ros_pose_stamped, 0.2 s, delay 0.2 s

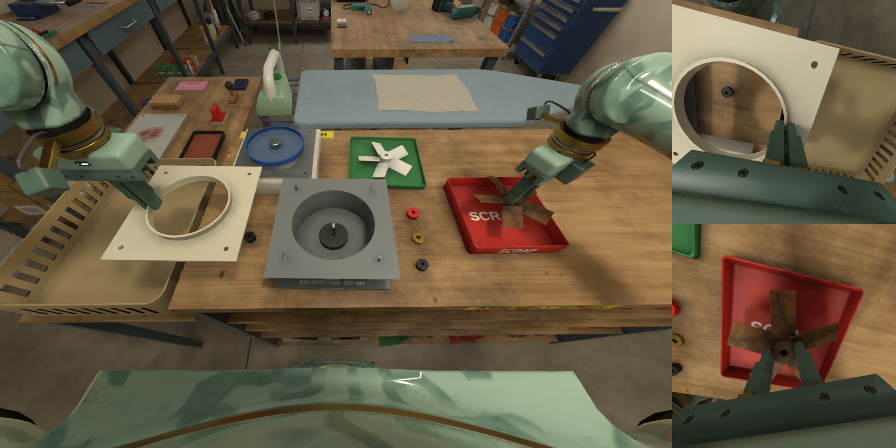R 472 -387 84, 0 0 -100, 45 -90 0, 31. L 404 324 143, 0 0 -100, 1 100 0, 3. Base. Camera 158 0 447, 55 0 -84, 0 -100 0
right_pose: {position: {x: 0.4719, y: -0.3868, z: 0.0840}, orientation: {x: 0.974, y: 0.229, z: 0.000, w: 0.001}}
right_gripper: {position: 0.0305}
left_pose: {position: {x: 0.4043, y: 0.3244, z: 0.1427}, orientation: {x: 0.007, y: 1.000, z: 0.000, w: 0.002}}
left_gripper: {position: 0.0033}
base: {forward: 0.0000, left: 0.0000, turn_left: 0.000}

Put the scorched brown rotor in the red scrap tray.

right_pose: {position: {x: 0.4710, y: -0.3886, z: 0.0634}, orientation: {x: 0.973, y: 0.229, z: 0.000, w: 0.000}}
right_gripper: {position: 0.0206}
left_pose: {position: {x: 0.4042, y: 0.3243, z: 0.1431}, orientation: {x: 0.007, y: 1.000, z: -0.001, w: 0.003}}
left_gripper: {position: 0.0000}
base: {forward: -0.0001, left: 0.0000, turn_left: 0.000}
